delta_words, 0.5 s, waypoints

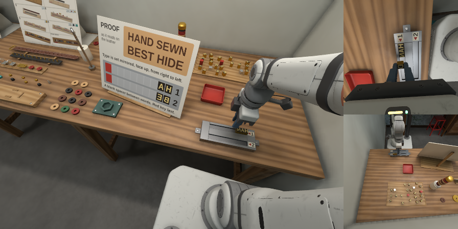R 237 469 286, 0 100 0, -25 0 -97, 17. Base. Camera 541, 0 83 56, 100 0 0

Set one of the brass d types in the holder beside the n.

R left 2 down 20 near 6 tipaway 0 close 7 B500500500
